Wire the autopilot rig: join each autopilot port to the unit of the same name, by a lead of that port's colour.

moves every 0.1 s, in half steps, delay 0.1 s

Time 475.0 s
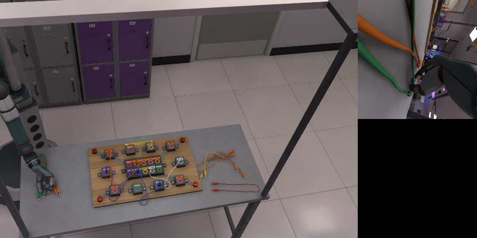C551 R369961488500556417600493496007t514531624i516563625m506544574e319848554

R500506500t502509498i501492498m500500497
Rt503507498m500500497
Rm500500497
Rt503508498i501493498m500500497
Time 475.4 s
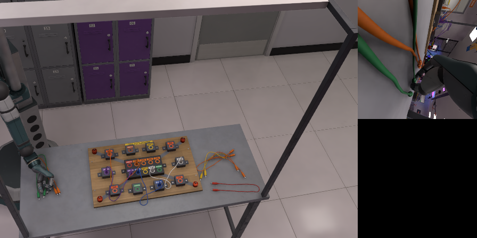C551 R369961487500556417600493496001t513535623i516558624m506544570e319849554

Rm500500497
Rm500500497
hold
Rt503509498i501493498m500500497
R500500500i501492498
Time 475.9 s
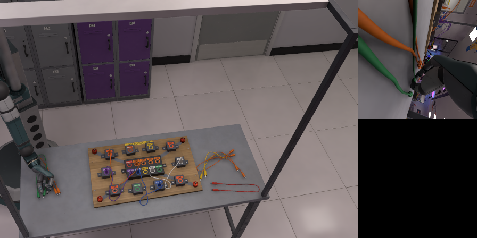C551 R369961488500556417600493496000t513535623i516558624m506544566e319849554

R501480498497498501500t503510497m500501498
R503456495492498502500i502490497
R507434488482494503500t501506498i501493498m500501499
R510422483471492506500t500503500i500496499
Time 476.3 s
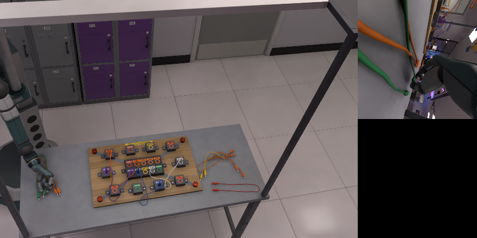C551 R369957487501554416600493497000t515536623i516558625m506544563e318846555

R513416478465490508500m500500501
R514414471464492507500
R515412470463494504500t501505499i501495499
R516410468464496502500
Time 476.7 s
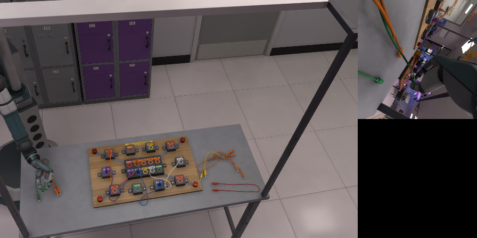C551 R372939482505533406600498504001t514535624i516558625m506545564e316839557

R518408464465498500500
R518410464466498499500t500506498i501494498m500500501
R519414467464500498500
R516418472463500499500
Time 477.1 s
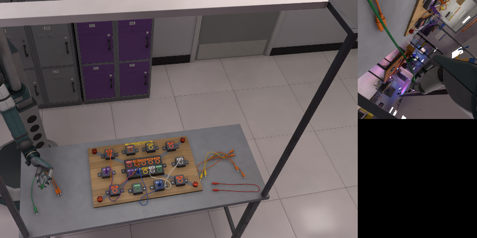C551 R376920475507509401600500507001t514535624i516558625m506545564e315834558

R513426478462502498500
R511432481462502498500
R509440484462504498500
R508442486462506498500
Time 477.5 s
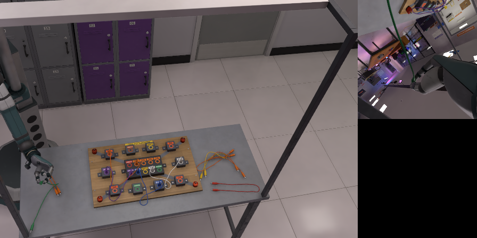C551 R379903470506482402600501506001t514535624i516558625m506545565e315835558

R506442490463506499500
R505444491462508501500
R505440491462510501500
R506438490462510501500
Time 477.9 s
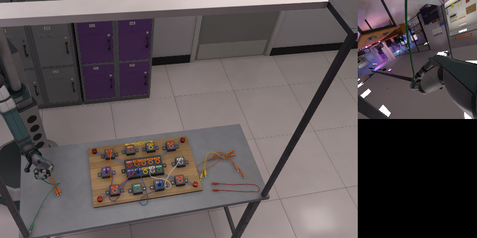C551 R380889467501456410600502501001t514535624i516558625m506545565e316838557

R505434491464512502500
R504432493466514503500
R501426494466516503500
R501422494466516503500
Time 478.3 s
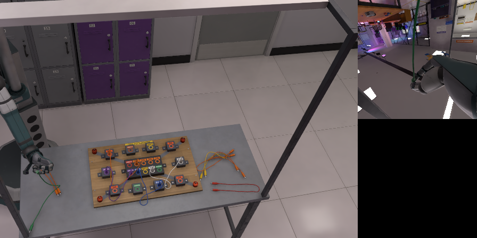C551 R381875466495434425600502491001t514535624i516558625m506545565e316840556

R503414495470516503500
R502404497472516504500
R501398498477514503500
R501398498483510502500
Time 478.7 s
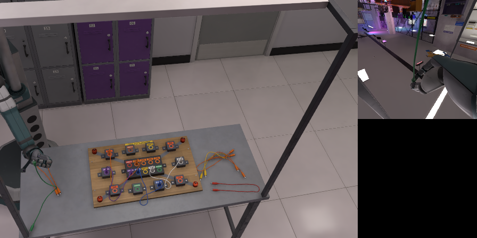C551 R381856465489419443598501479001t514535624i516558625m506545565e316838556

R500396500490506501500
R500396500
R499398502
R499406502500500500500
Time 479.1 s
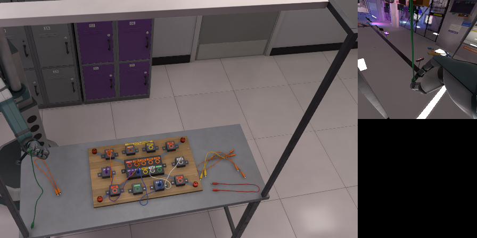C551 R382834465487414450596500474001t514535624i516558625m506545565e313830560

R500428500
R500454500
R502478501
hold
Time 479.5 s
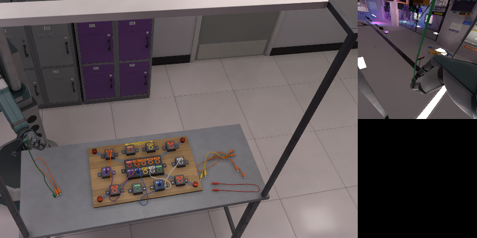C551 R381819465487414450596500474001t514535624i516558625m506545565e310823563

hold
hold
hold
hold
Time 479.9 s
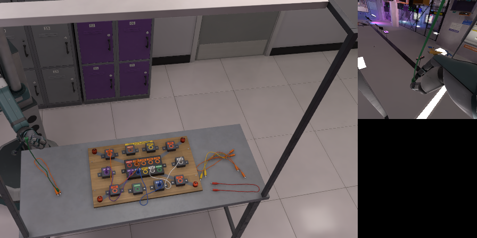C551 R382818466487414450596500474001t514535624i516558625m506545565e310822563

hold
hold
hold
hold
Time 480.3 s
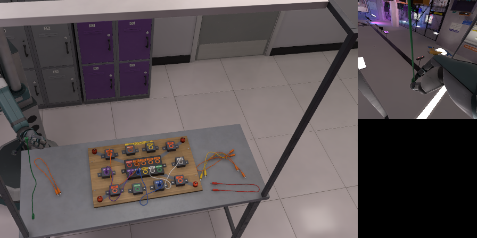C551 R382818466487414450596500474001t514535624i516558625m506545565e310822563

hold
hold
hold
Rt500505499
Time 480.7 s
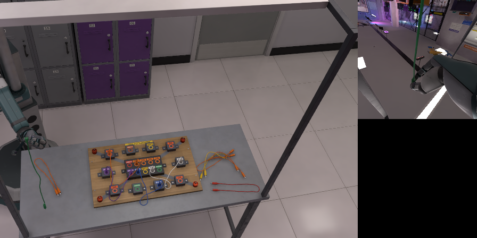C551 R382818466487414450596500474001t514535624i516558625m506545565e310822563

hold
hold
hold
hold
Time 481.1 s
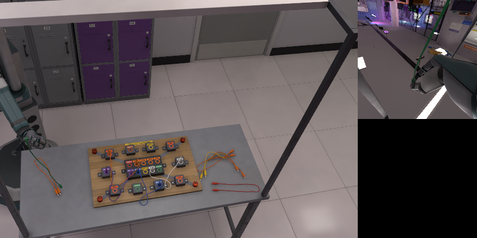C551 R382818466487414450596500474001t514535624i516558625m506545565e310822563

hold
hold
hold
hold
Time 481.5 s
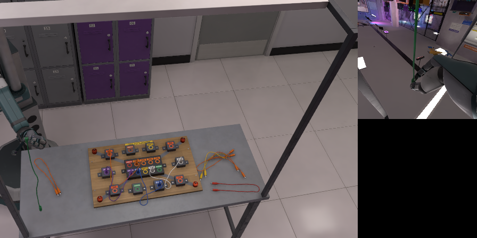C551 R382818466487414450596500474001t514535624i516558625m506545565e310822563

hold
hold
hold
hold
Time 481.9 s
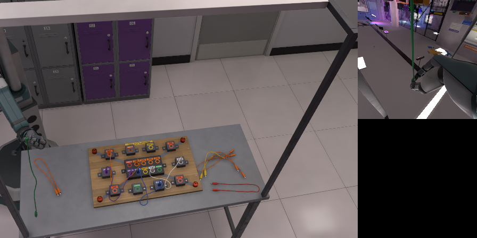C551 R382818466487414450596500474001t514535624i516558625m506545565e310822563

hold
hold
hold
R526500522500494500500
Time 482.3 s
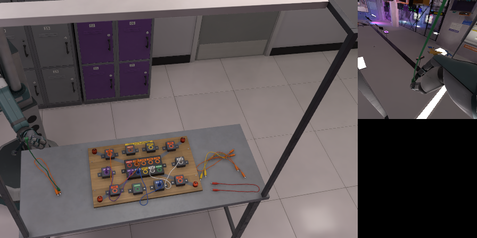C551 R382818466487414450596500474001t514535624i516558625m506545565e310822563

R553500547500488500500
R569498561500486500500
R565498559500488500500
R541498538500492500500
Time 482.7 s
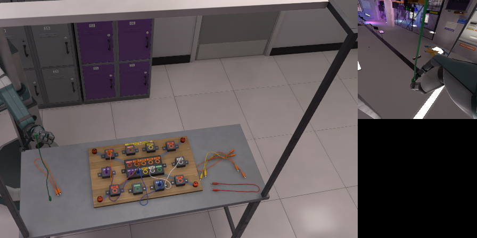C551 R391818473490414449598500480001t513535624i516558625m506545565e313822566

hold
hold
hold
hold
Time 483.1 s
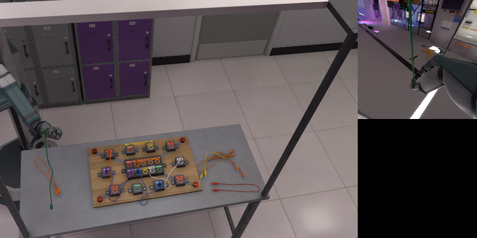C551 R396818478492414449599500484001t513535624i516558625m506545565e314822568

hold
R501500503
hold
hold
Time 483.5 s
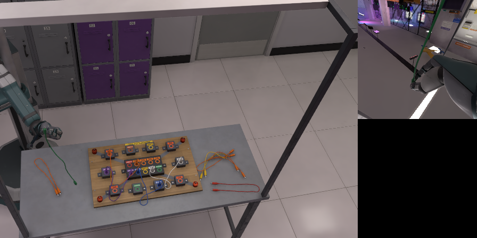C551 R396818478492414449599500484001t513535624i516558625m506545565e315822568

hold
hold
B500500499
B498500493
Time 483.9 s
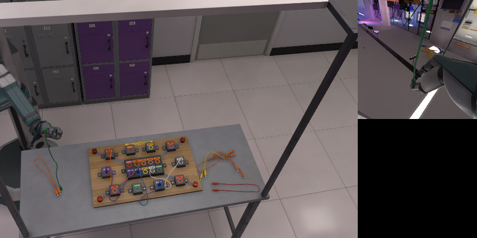C551 R396818478492414449599500484001t513535624i516558625m506545565e315822568

B496500480
R498498499 B493500466
R497498498 B491500453
B488501442
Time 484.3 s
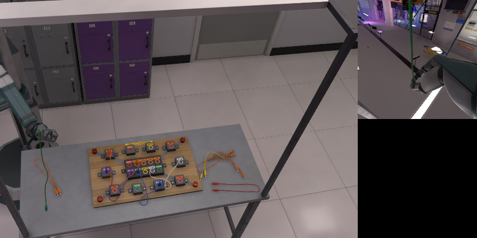C551 R390818473489414449598500479001t513535624i516558625m506545565e313822567

R499500502 B487501433
R497500501 B486501428
B485501424
B484501421
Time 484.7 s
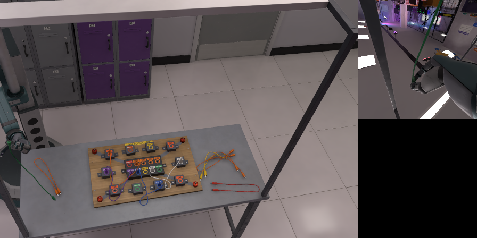C551 R363818458480414452592500461001t513535624i516558625m506545565e305822565

B484501423
B485501427
B487501433
B488501441
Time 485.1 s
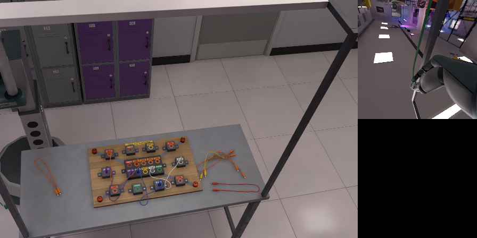C551 R329818446470414458581500441001t513535624i516558625m506545565e296822563

B490501452
R502498501 B493500464
B496500477
R500500500 B497500490
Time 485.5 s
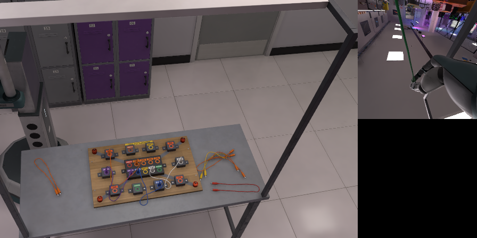C551 R305818443464414463571500430001t513535624i516558625m506545565e290822564

R503500499 B495500498
B489500501
B480500501
B471500501
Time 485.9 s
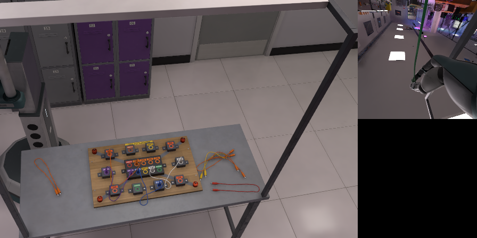C551 R304818443463414464570500429001t513535624i516558625m506545565e292822564

R503500502 B463500501
B456500501
B450500501
B444500501
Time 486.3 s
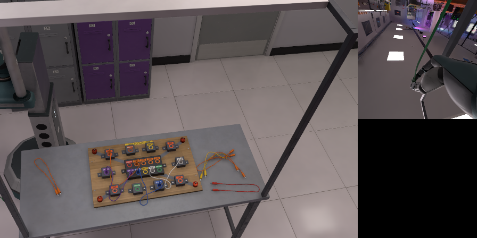C551 R319818445463414463570500429001t513535624i516558625m506545565e306822566

B438500501
B434500501
B430500501
B428500501
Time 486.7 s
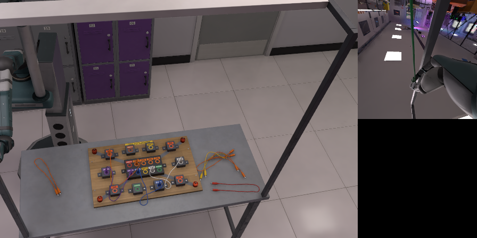C551 R345818448464414463570500429001t513535624i516558625m506545565e332822568

B426500500
B427500500
B428500501
B429500501
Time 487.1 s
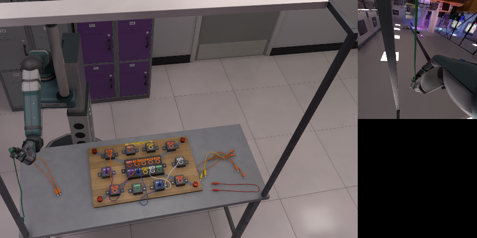C551 R376818451464414463571500429001t513535624i516558625m506545565e362822572

B431500501
B435500501
B440500501
B446500501
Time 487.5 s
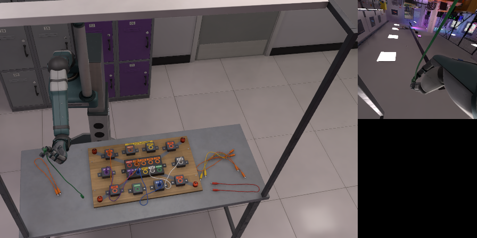C551 R405818455464414463571500429001t513535624i516558625m506545565e391822575

B452500500
B459500500
B466500500
B474500501
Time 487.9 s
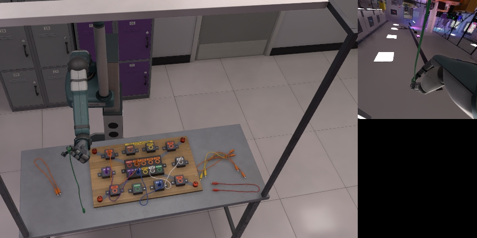C551 R426818457464414463571500429001t513535624i516558625m506545565e412822578

B482500500
B491500500
B492500503
B484500510
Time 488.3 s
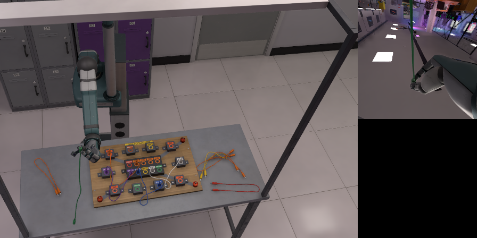C551 R435818458464414463571500429001t513535624i516558625m506545565e420822579

B468500519
B454499528
R512498503 B445498534
R503498502 B442498534
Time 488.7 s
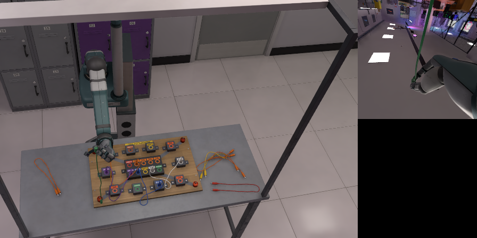C551 R455818460466414461574500433001t513535624i516558625m506545565e435822580

B447499530
B457499524
B471499518
R491500499 B487500508
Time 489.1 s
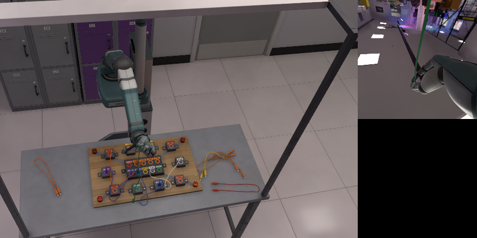C551 R494818468469414459580500440001t513535624i516558625m506545565e463822585

hold
hold
hold
hold
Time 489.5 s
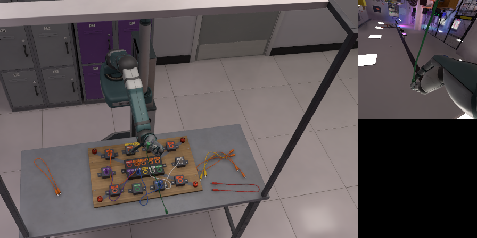C551 R498818469469414458581500441001t513535624i516558625m506545565e467822586

hold
hold
hold
hold
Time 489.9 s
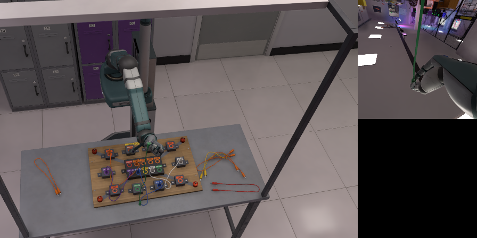C551 R499818469470414458581500441001t513535624i516558625m506545565e467822586

hold
hold
hold
hold
